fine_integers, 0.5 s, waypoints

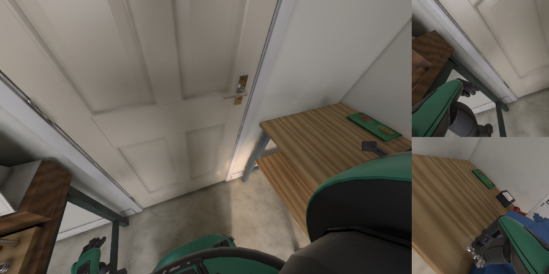R 118 -629 895, 1 -4 -100, 22 -97 4, 0, tips 15 45 124, 24 49 125, 5 48 125, -10 43 56, -22 42 51. L 255 292 646, 17 5 -98, -95 -26 -18, 77, tips 15 -13 124, 21 -106 124, 4 -106 126, -13 -107 121, -21 -38 54. Base. Head -20 42. Camera 119 -30 1330, 63 -25 -74, -34 -94 3
11822,-62850,89547,30777,3439,71,0,1468,4481,12374,2389,4901,12533,531,4798,12488,-1002,4298,5588,-2181,4177,5114,25469,29208,64574,-23762,18212,-1599,7730,1495,-1348,12449,2120,-10597,12412,368,-10559,12554,-1251,-10675,12147,-2056,-3794,5422,0,0,0,-3517,7416

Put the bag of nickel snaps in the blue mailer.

774,-64058,88943,30557,3503,154,0,1658,5754,11882,2136,4141,12230,516,4230,12172,-1011,4263,5595,-2118,4103,5143,25354,29267,64558,-23615,18272,-1708,7683,1504,-1431,12450,2026,-10509,12493,301,-10552,12522,-1235,-10634,12214,-2050,-3793,5417,-20,33,3,-3513,7415
